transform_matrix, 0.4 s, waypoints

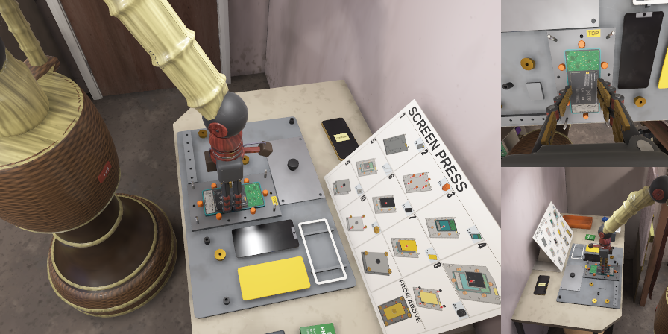R 578 -29 48, 0 0 -100, 42 -91 1, 55. Base. Camera 716 -440 779, -12 56 -82, 97 24 2
matrix: 0.909 0.416 0.002 0.578 0.416 -0.909 -0.004 -0.029 0.000 0.005 -1.000 0.048; gripper: 0.055
base: 0.000 0.000 0.000

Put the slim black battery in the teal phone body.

matrix: 0.909 0.416 0.001 0.578 0.416 -0.909 0.003 -0.029 0.003 -0.003 -1.000 0.047; gripper: 0.070
